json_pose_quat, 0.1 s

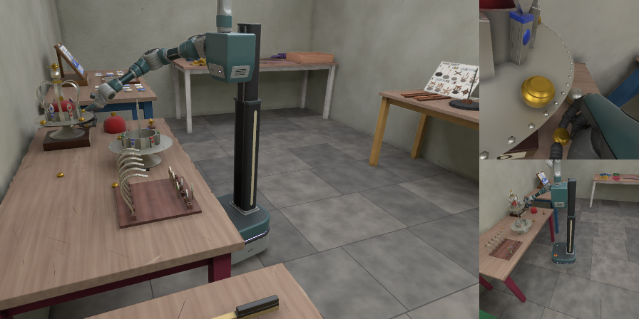R 644 -429 753, 17 22 -96, 75 -66 -2, 10, tips 18 29 106, 18 64 108, 6 44 66, -10 42 58, -22 41 53. Base. Camera 910 1366 1308, -53 -75 -40, -82 57 3
{"arm": {"position": [0.644, -0.429, 0.753], "rotation": [0.065, -0.903, -0.407, -0.124], "gripper": 0.010, "thumb": [0.018, 0.029, 0.106], "index": [0.018, 0.064, 0.108], "middle": [0.006, 0.044, 0.066], "ring": [-0.010, 0.042, 0.058], "little": [-0.022, 0.041, 0.053]}, "base": [0.000, 0.000, 0.000]}

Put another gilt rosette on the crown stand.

{"arm": {"rotation": [0.065, -0.903, -0.408, -0.123], "gripper": 0.006, "thumb": [0.017, 0.031, 0.106], "index": [0.018, 0.061, 0.107], "middle": [0.006, 0.045, 0.066], "ring": [-0.011, 0.042, 0.058], "little": [-0.021, 0.040, 0.053]}}
